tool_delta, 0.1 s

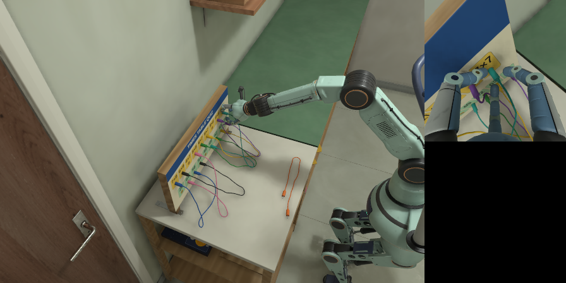R 10 1011 1107, -57 62 54, 74 67 2, 33, tips 0 -24 146, 22 12 147, -22 11 147. Base. Camera 1198, -4 73 68, 100 6 0

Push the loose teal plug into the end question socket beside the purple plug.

R500502488500500500496t500501501i497499500m502499500 B500500500
